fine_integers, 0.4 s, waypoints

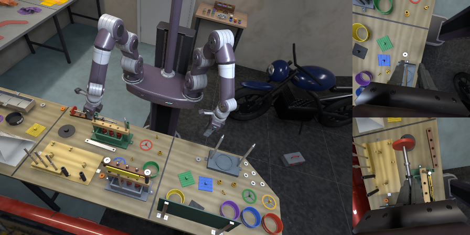R 380 -299 241, 1 -29 -96, -100 -2 -1, 9. L 287 320 273, -1 -17 -99, -100 -1 1, 36. Base. Camera 976 208 1132, -64 -6 -77, -25 96 13
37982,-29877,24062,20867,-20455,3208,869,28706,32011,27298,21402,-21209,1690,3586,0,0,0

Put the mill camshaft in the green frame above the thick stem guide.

31602,-26451,27044,20856,-20675,2757,13,28655,32037,27300,21405,-21211,1713,3586,33,72,1
